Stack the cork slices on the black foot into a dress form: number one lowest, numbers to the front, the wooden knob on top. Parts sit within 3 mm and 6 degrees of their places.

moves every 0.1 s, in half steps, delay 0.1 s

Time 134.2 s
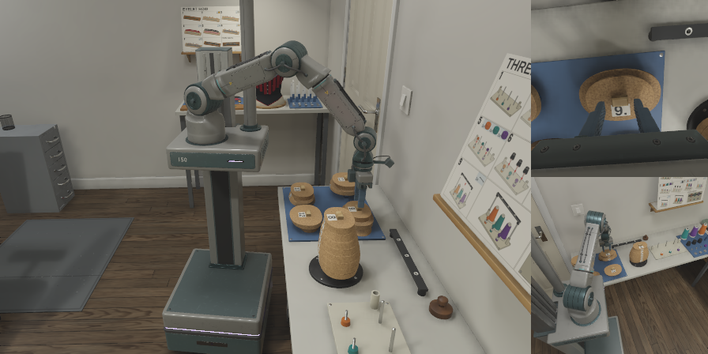C525 R578669548500600500501500400044e518550568

R500510500
R500518500
R500522500
R500518500
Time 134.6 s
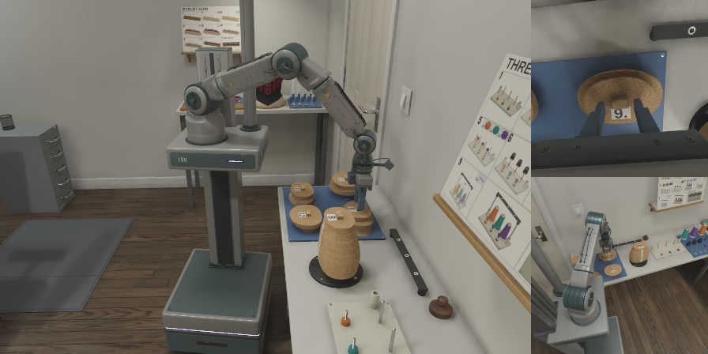C525 R579673548500600500501500400044e519553567

R500512500
R498506501
hold
R499500498
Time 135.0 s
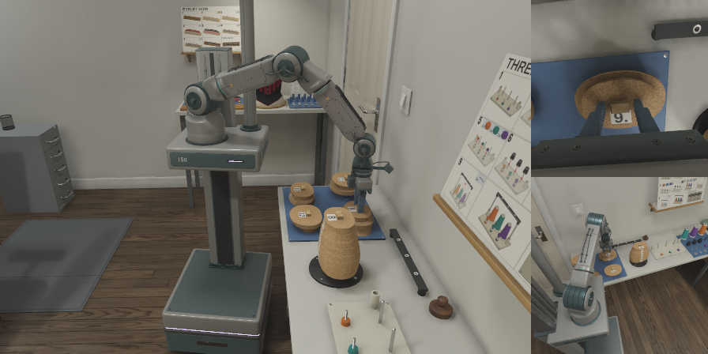C525 R579674548500600500501500400044e519554567

R499500498500500500495
R500500500
hold
hold
